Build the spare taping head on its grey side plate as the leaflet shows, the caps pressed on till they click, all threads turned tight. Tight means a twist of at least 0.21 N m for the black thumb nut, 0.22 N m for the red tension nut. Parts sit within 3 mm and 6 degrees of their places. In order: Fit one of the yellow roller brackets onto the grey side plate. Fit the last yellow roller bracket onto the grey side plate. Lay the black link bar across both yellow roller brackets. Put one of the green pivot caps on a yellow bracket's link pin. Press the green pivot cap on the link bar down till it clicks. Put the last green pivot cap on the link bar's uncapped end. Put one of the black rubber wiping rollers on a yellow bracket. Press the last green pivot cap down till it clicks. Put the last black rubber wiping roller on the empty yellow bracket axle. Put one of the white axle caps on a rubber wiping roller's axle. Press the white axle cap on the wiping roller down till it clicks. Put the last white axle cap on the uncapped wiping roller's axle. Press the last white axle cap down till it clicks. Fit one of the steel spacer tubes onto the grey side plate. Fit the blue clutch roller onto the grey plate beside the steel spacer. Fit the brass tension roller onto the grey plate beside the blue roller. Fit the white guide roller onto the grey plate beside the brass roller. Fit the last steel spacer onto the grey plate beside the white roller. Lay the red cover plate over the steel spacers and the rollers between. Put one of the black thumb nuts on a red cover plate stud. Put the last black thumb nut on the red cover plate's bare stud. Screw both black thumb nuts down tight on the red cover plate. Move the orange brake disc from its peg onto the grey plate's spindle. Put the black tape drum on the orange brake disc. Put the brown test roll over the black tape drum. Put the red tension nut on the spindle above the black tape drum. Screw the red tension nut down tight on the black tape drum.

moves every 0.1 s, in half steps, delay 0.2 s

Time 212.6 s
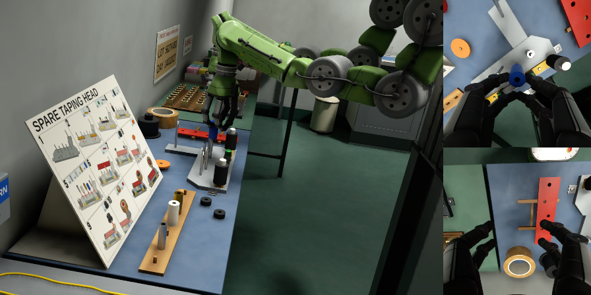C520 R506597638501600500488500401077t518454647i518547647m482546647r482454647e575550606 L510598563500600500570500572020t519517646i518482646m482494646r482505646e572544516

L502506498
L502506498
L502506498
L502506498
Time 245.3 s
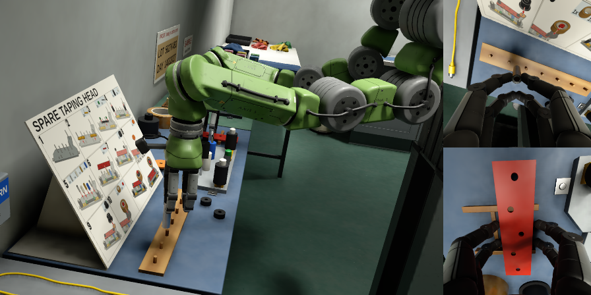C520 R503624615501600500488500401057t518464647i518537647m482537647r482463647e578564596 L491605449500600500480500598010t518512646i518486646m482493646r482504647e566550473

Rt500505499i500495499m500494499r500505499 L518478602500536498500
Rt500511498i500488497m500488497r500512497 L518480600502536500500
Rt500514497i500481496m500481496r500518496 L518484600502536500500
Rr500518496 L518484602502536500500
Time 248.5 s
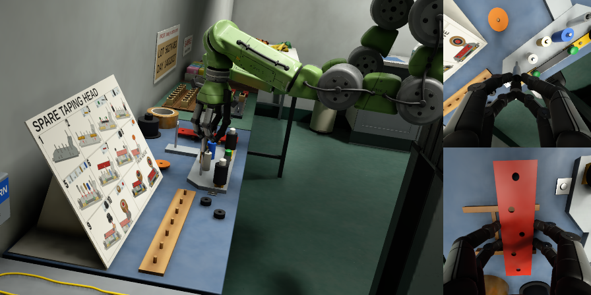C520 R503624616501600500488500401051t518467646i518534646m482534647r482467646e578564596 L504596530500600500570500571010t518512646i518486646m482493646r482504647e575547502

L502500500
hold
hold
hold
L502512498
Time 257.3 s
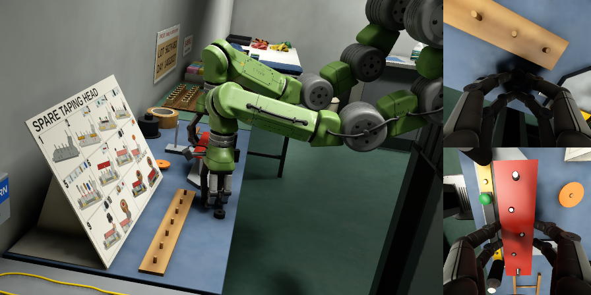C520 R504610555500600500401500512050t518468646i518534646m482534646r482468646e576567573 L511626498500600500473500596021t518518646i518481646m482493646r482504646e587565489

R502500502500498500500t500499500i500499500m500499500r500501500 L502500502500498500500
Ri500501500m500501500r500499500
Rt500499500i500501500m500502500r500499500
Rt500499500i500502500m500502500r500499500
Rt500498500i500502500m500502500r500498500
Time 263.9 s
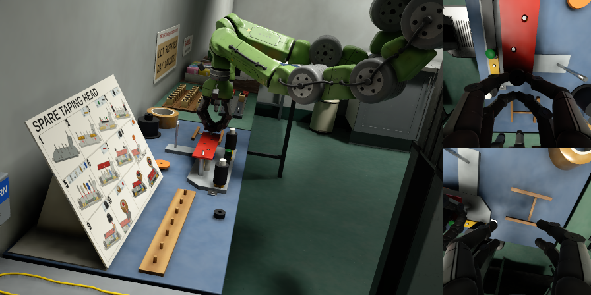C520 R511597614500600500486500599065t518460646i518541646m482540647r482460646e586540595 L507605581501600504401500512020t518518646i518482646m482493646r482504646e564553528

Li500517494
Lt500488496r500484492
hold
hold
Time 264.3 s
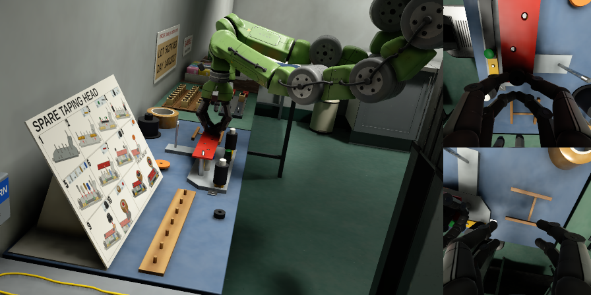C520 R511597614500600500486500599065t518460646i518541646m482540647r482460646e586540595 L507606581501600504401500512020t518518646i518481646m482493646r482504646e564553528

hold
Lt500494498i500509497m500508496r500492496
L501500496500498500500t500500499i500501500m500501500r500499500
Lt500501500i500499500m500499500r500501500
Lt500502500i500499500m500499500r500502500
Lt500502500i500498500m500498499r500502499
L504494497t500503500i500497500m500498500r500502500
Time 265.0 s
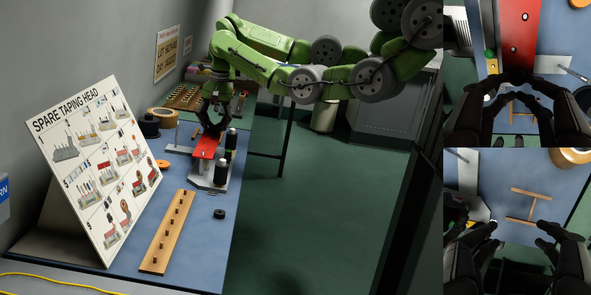C520 R511597614500600500486500599065t518460646i518541646m482540647r482460646e586540595 L507606581501600504401500511024t518520646i518480647m482491647r482505647e564553528

L504476499t500508500i500491500m500487500r500512500
L503458495t500513500i500487500m500480501r500523501
L502454479500494502500t500510500i500490500m500482500r500522500
L505460457500486500500t500504500i500496500m500488500
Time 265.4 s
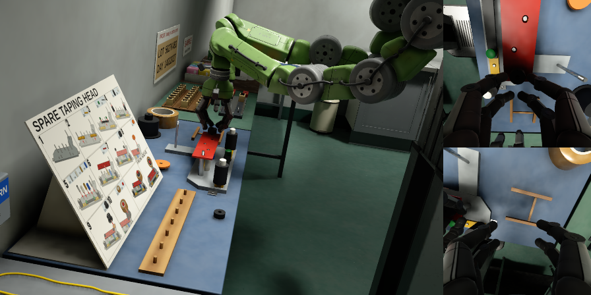C520 R511597614500600500486500599065t518460646i518541646m482540647r482460646e586540595 L507604581501600504401500511031t518523647i518476647m482488646r482509646e564553528

L506470430500476498500t500499500i500501500
L505482412498466500500
L505492404498462500500
L507496401498462498500
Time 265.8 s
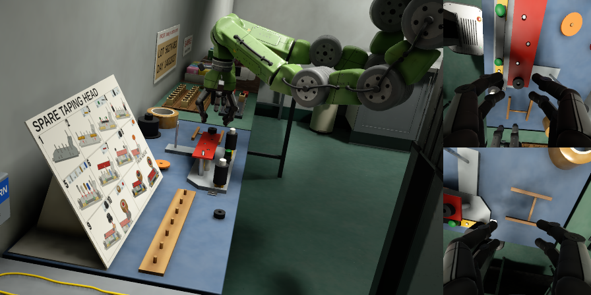C520 R511597614500600500486500599065t518460646i518541646m482540647r482460646e586540595 L507596573500600504400500501048t518532647i518468647m482470647r482530646e566553523

L507500401498462498500
L507502401498462498500
L505506402498462498500
L505508402498462498500
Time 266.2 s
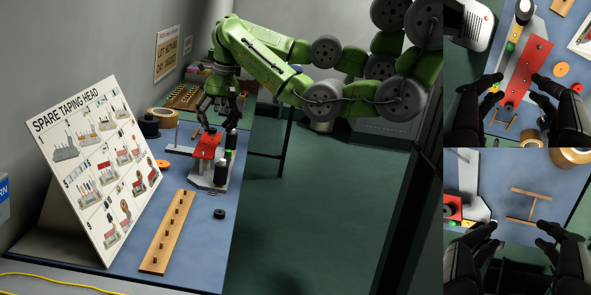C520 R511597614500600500486500599065t518460646i518541646m482540647r482460646e586540595 L508595549498600503405499469046t518531647i518469647m482470647r482531646e571558512

L507510401498464498500
L507512401498464498500
L505516402498462498500
L505518404498462498500
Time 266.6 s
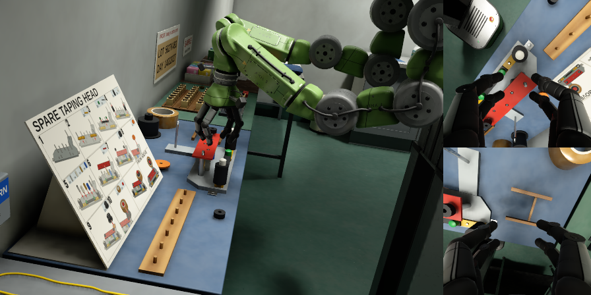C520 R511597614500600500486500599065t518460646i518541646m482540647r482460646e585540595 L509597531498600503415500447046t518531647i518469647m482470647r482531646e577561501

L507522403498462498500
L507526403498464498500
L506532406498464498500
L506540408498464498500
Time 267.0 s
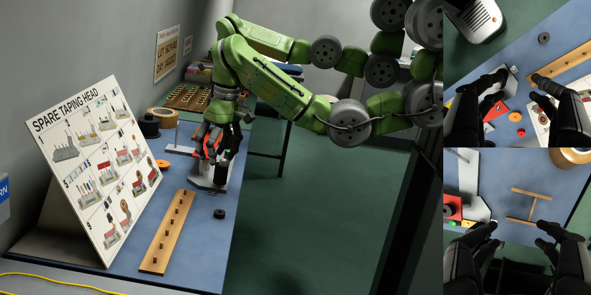C520 R511597614500600500486500599065t518460646i518541646m482540647r482460646e585540595 L510601507499600501437500423046t518531647i518469647m482470647r482531646e581565493

L506554418498468498500
L504562432498474498500
R502500500 L503558459498484500500
L503546483498492502500
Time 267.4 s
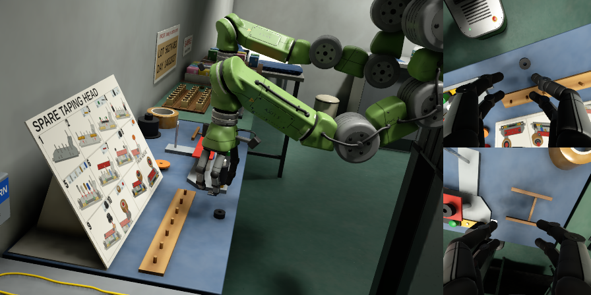C520 R511597614500600500486500599065t518460646i518541646m482540647r482460646e585540595 L510612488500600500458501409046t518531647i518469647m482470647r482531646e584571487

L504524497
L502506500500500500500
hold
Le508464501
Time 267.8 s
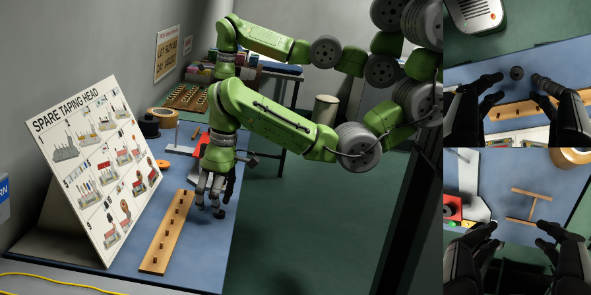C520 R511597614500600500486500599065t518460646i518541646m482540647r482460646e585540595 L511620484500600500463500407046t518531647i518469647m482470647r482531646e586576486

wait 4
L502498502
hold
hold
hold
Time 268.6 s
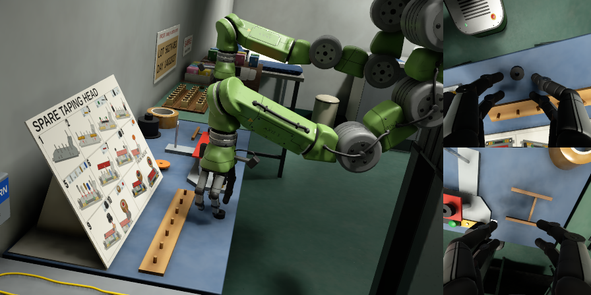C520 R511597614500600500486500599065t518460646i518541646m482540647r482460646e585540595 L511620484500600500463500407046t518531647i518469647m482470647r482531646e585576486

L500508502t500495500i500505500m500505500r500495500
L500518502
L502522500t500495500i500505500m500505500
L502520500t500495500i500505500m500505500r500495500
L502514500t500495500i500505500m500505500r500496500
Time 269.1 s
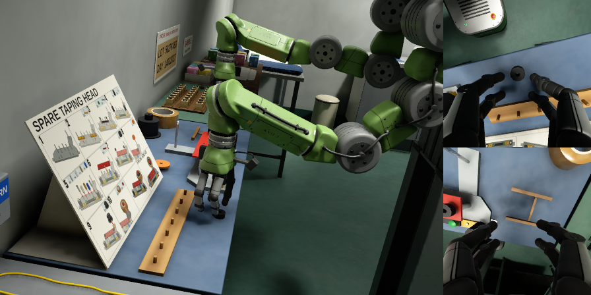C520 R511597614500600500486500599065t518460646i518541646m482540647r482460646e585540595 L510622485500600500463500407039t518528647i518472647m482473647r482528646e585577486

L502508500t500495500i500505500m500505500r500496500
L502504500t500495500i500505500m500505500r500496500
Lt500495500i500505500m500505500r500496500
Lt500499500i500502500m500505500r500496500
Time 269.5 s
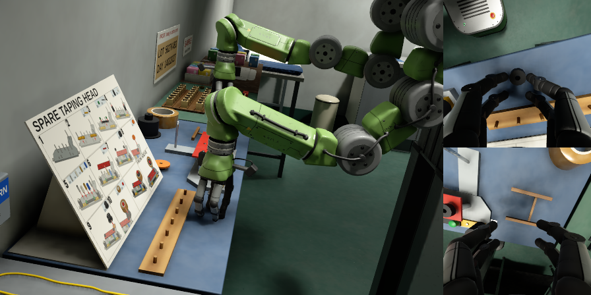C520 R511597614500600500486500599065t518460646i518541646m482540647r482460646e585540595 L510626485500600500463500407028t518522647i518478647m482478647r482523646e586578486

Li500501500m500505500r500496500
Lm500505500r500496500
Lm500505500r500496500
Lm500505500r500496500
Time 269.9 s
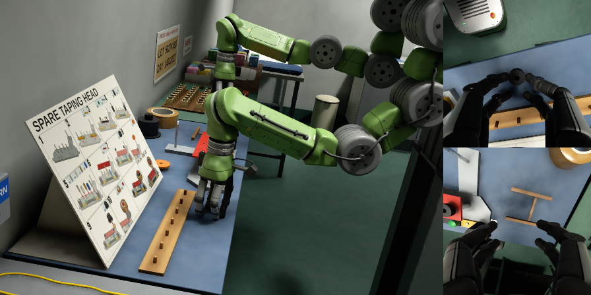C520 R511597614500600500486500599065t518460646i518541646m482540647r482460646e585540595 L510626485500600500463500407026t518520647i518479647m482484647r482518646e586578486

L502502500m500505500r500496500
Lm500505500r500496500
Lm500505500r500496500
Lm500505500r500496500
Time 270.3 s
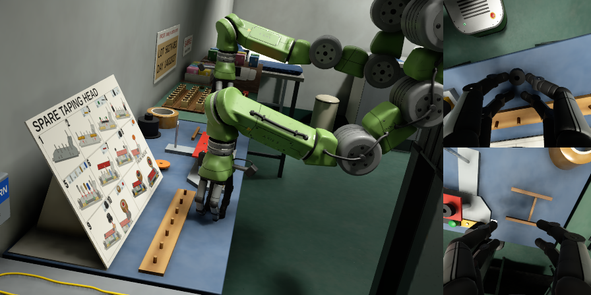C520 R511597614500600500486500599065t518460646i518541646m482540647r482460646e585540595 L510626485500600500463500407026t518520647i518479647m482489647r482514646e586578486

Lm500504500r500496500
Lr500495500
Lr500495500
R502496498t500503500i500497500m500497500r500503500 L502500500t500498499i500502499r500499499
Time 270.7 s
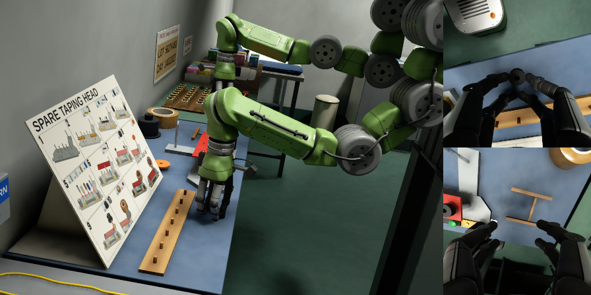C520 R511597614500600500486500599065t518460646i518541646m482540647r482460646e585540595 L510626485500600500463500407026t518520647i518479647m482494647r482510646e586578486

R499490484500494500500t500509500i500492500m500492500r500508500 L503486504500498500500t500494498i500509497m500508496r500493496
R498486468500488500500t500512500i500488500m500488500r500512500e496508490 L500468510500494500500t500490497i500515495m500514493r500488494
R497486448500478500500t500512500i500488500m500488500r500512500e495518483 L493452528500484500500t500488496i500518494m500517491r500484492
R496490430500472500500t500510500i500488500m500488500r500512500e496516476 L488444547500474500500
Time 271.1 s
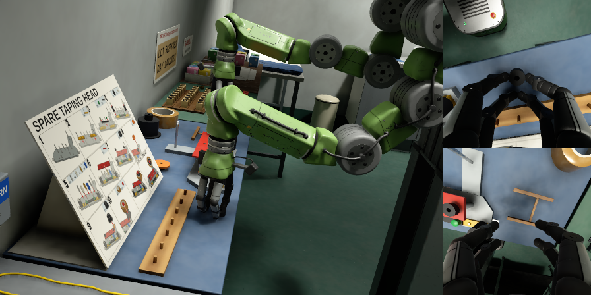C520 R510596612500600500483500598056t518465646i518537647m482536647r482464647e585539594 L510624485500600500464500407024t518519646i518480646m482495647r482508646e586578486

R494496420500468500500t500504499i500494499m500494499r500506499 L484446558500466500500t500488496
R494504418498466500500t500501500i500499500m500499500r500501500 L482452562500464500500m500516492
R494510418498466500500t500501500i500499500m500498500r500501500 L483460564500462500500
R492518420500468500500t500507498i500489497m500489497r500511497 L481462566500462500500
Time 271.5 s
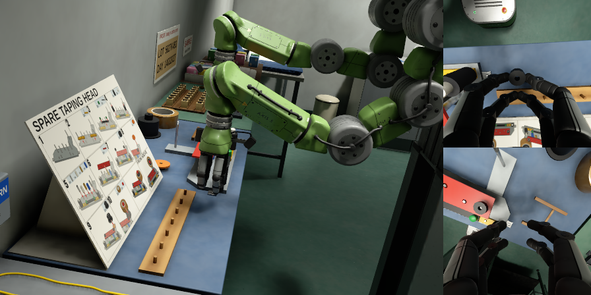C520 R509594596500600500462500592033t518475646i518525646m482524646r482476646e585542589 L507613496500600500484500401022t518519646i518481646m482496646r482507646e581574489

R493530428500472500500t500501500i500498500m500498500r500501500 L483468566502464500500
R496540442498476500500t500502500i500496499m500496499r500504499 L483470564502464500500
R500542464498486500500t500508498i500489497m500489497r500511497e496512489 L483474564500462500500
R502538486t500499501i500502501m500503501r500498501e499510496 L483478566500462502500
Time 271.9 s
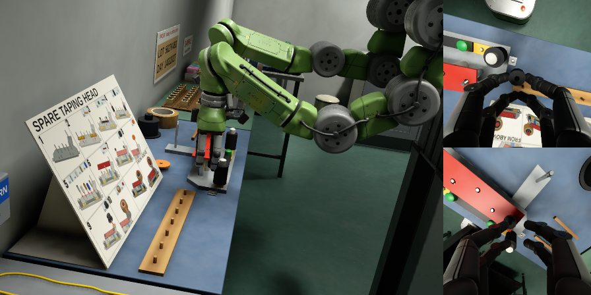C520 R507599581500600501444500583024t518479645i518519645m482519645r482481645e583543583 L503606509500600500509500400022t518518646i518481646m482497646r482507646e574570494

R504522497m500505502 L483484566502462502500
L484490562502464500500
L488502549500472500500
L494514534500482500500
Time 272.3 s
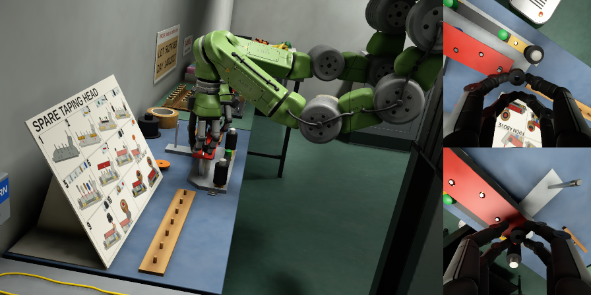C520 R506606576500600500438500579026t518478646i518520646m482520646r482480646e583546582 L499601525500600500540500409022t518518646i518481646m482497646r482507646e568567501

L498512514502490502500
L501502504
R502498500500498500500
hold
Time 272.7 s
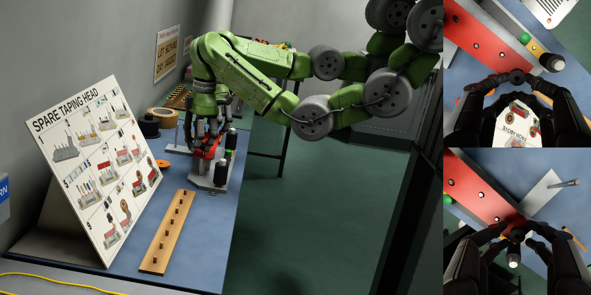C520 R506607577500600500439500579029t518477647i518522646m482522647r482478646e583546582 L497604531500600500552500414022t518518646i518481646m482497646r482507646e565568505

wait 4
R502500500
hold
hold
hold
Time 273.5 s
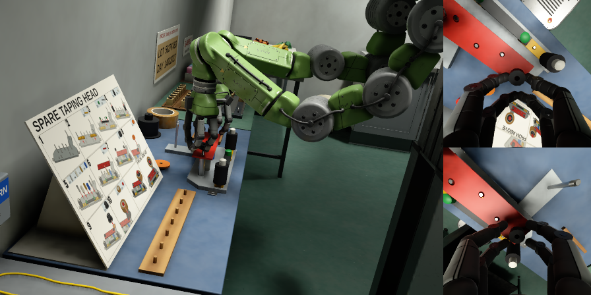C520 R506607577500600500438500578029t518477647i518522646m482522647r482478646e583546582 L497604531500600501551500414022t518518646i518481646m482497646r482507646e565568505

L504500497500500498500
L506502497501500496500
L504502497
L502504500
Re496502501 L502506500e500496500
L504504499
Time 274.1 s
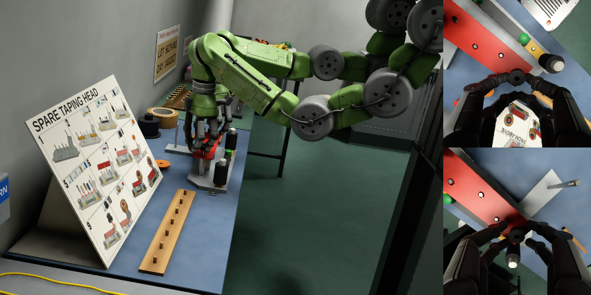C520 R506607577500600500438500578029t518477647i518522646m482522647r482478646e583546582 L497604531502600501551500414022t518518646i518481646m482497646r482507646e564568505

L504504499
L504506499
L502504500
hold
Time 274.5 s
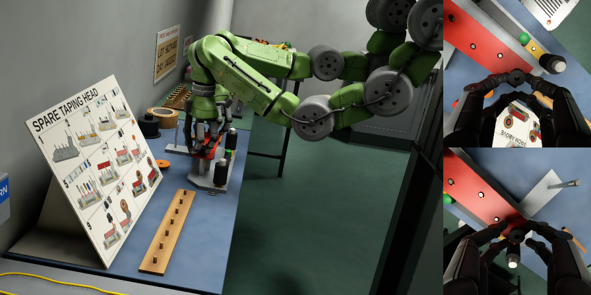C520 R506607577500600500438500578029t518477647i518522646m482522647r482478646e583546582 L497606531502600501551500414022t518518646i518481646m482497646r482507646e565568504

hold
hold
L502498500
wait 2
Lt500494498i500508497m500508496r500492497
Lt500500499i500501500m500501500r500499500
Lt500501500i500499500m500499500r500501500
Lt500501500i500499500m500499500r500502500
Lt500502500i500498500m500498499r500502499
Lt500503500i500497500m500498500r500502500
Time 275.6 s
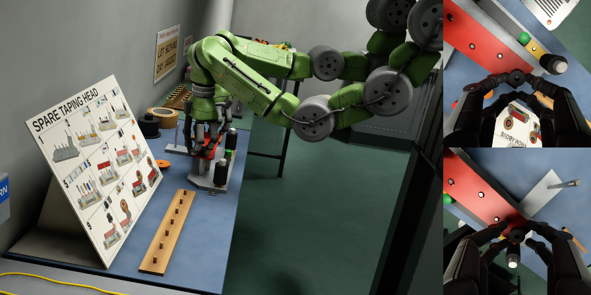C520 R506607577500600500438500578029t518477647i518522646m482522647r482478646e583546582 L497606531502600501551500414025t518520647i518479647m482495647r482509646e565568504

Lt500509500i500492500m500487500r500513500
L504498499500498500500t500507500m500481501r500515501
L511498504500492502500t500503500i500496500m500483500
L516500509498486502500t500498500i500501500
L520500511498480502500i500503500
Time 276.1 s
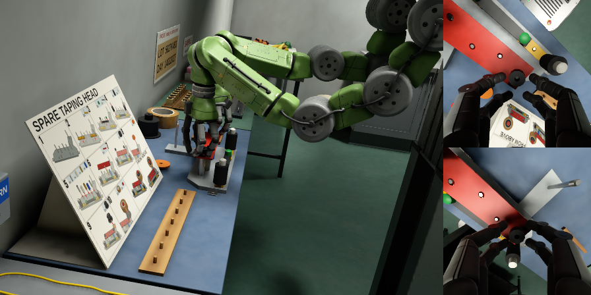C520 R506607577500600500438500578029t518477647i518522646m482522647r482478646e583546582 L497606531502600501553500415040t518528647i518472647m482482647r482521647e565568504

L520500509498470502500
L513500506500444500500
L504500501500418500500
L502498500500406500500
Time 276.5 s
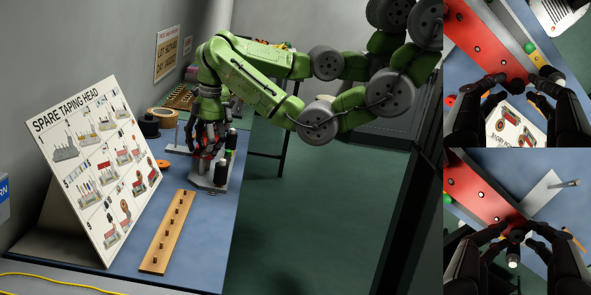C520 R506607577500600500438500578029t518477647i518522646m482522647r482478646e583546582 L501607533500600500569500428035t518525647i518474647m482475646r482525647e568570505

L502498500500404500500
L502498500500404500500
L502498500500404500500
L502496500500406500500
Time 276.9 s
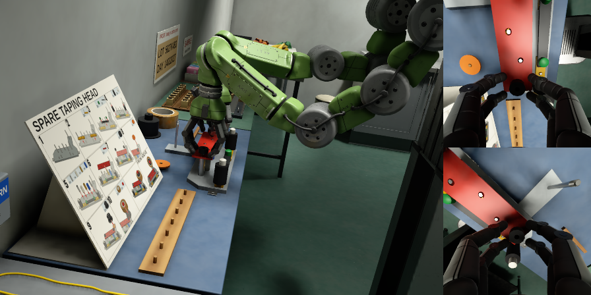C520 R506607577500600500438500578029t518477647i518522646m482522647r482478646e583546582 L501607533500600500599500489035t518525647i518475647m482475646r482525647e568572505

L504498499500412500500
L504498497500444500500
hold
hold
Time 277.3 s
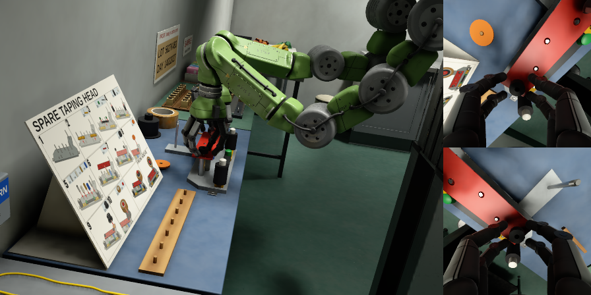C520 R506607577500600500438500578029t518477647i518522646m482522647r482478646e583546582 L501607533500600500585500553035t518525647i518475647m482475646r482525647e567572505

hold
R504498501500502500500t500505500i500496500m500494500r500504500 Lt501495500i500505500m500505500r500494500
L502498500500502500500
R502500500t500505500i500495500r500505500 Lt500495500i500505500
Rt500505500i500495500m500494500r500505500 Lt500495500i500505500m500505500r500494500
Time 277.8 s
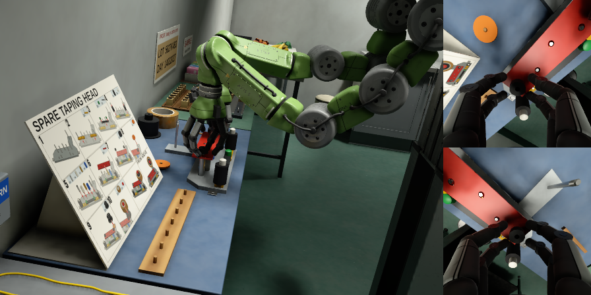C520 R506607577501600500438501579028t518478647i518522646m482522647r482478646e583546582 L501607533500600500583500556033t518524647i518475647m482475646r482524647e567572505

Rt500505500i500496500m500494500r500504500 L504498499t500495500i500505500m500505500r500494500
Rt500505500i500495500m500494500r500505500 Lt500495500i500505500m500505500r500494500
Rt500505500i500495500m500494500r500505500 Lt500495500i500505500m500505500r500494500
Rt500505500m500494500r500505500 L502498500t500495500i500505500m500505500r500494500
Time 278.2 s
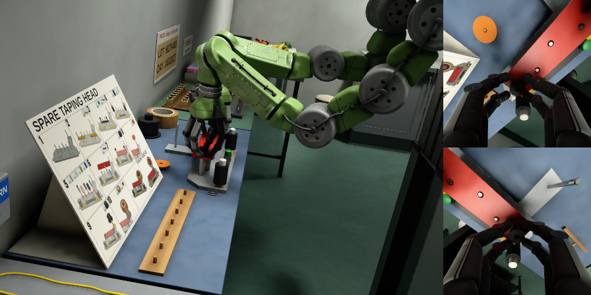C520 R506607577501600500439501579017t518484647i518517646m482515647r482483646e583546582 L501607533500600500584500555022t518518647i518481647m482481646r482518647e567572505

Rt500505500i500495500m500494500r500505500 Lt500495500i500505500m500505500r500494500
Rt500503500i500495500m500497499r500505500 Lt500495500i500505500m500505500r500494500
Rt500499500i500495500m500499499r500505500 Lt500495500i500505500m500505500r500499499
R502498500500508500500t500502499i500499499m500496498r500502499 L502498500500508500500t500495500i500505500m500505500
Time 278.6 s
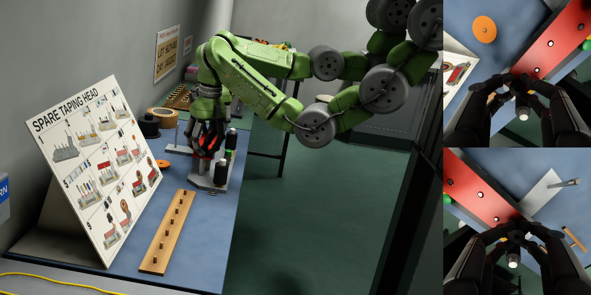C520 R506607577501600500439501579006t518490647i518512646m482509647r482489646e583546582 L501607533500600500584500555010t518512647i518487647m482486647r482511647e567572505

R502498500500544500500t500508497i500492496m500488495r500508496 L502498500500544500500t500499500i500506500m500505500
R502500500500582500500t500513494i500485492m500481491r500515492 L502498498500580500500t500498499i500504498m500503499r500494498
R502498500500600502500t500515493i500482491m500479489r500518490 L502498498500598500500t500492496i500511495m500510495r500486495
R502496500500604502500r500517491 L504498499500602500500t500487493i500517490m500516491r500480491
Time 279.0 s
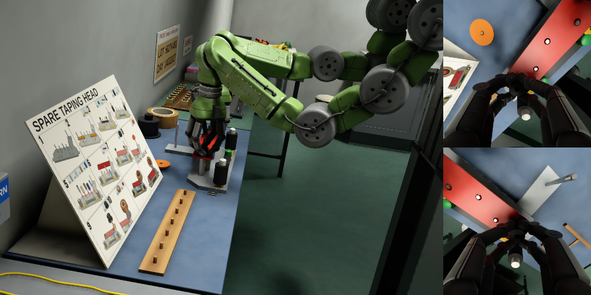C520 R506607577501600500450501587002t519491647i518508646m482507647r482492646e583547582 L501607533500600500591500542000t519507647i518492647m482492647r482511647e567572505

R502496500500604500500 L504498499500602502500t500486493i500519489m500518490r500479490
R502496498500604500500i500487493m500481490 L502498500502602500500i500519490m500517491
R502496498500604500500r500516492 L502496500500602500500
R502496500500604500500 L502496500500602500500r500483491
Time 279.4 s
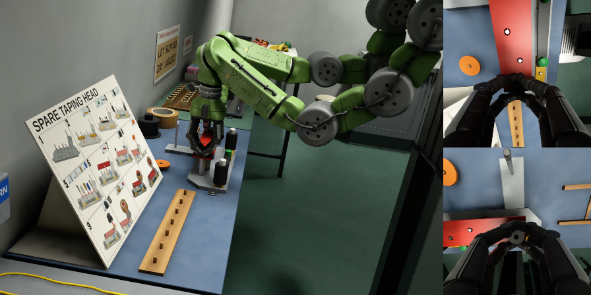C520 R506607577500600499525500597000t519497644i518503644m482502645r482495645e583551582 L501607533500600500595500469000t519503645i518495645m482495645r482506646e568571505

R500496500500604500500m500485492 L502496500500602500500
R500496500500604500500 L502496500500602500500
R500496500500604500500i500486493 L502496500500602502500
R500496500500604500500 L502496500500602502500
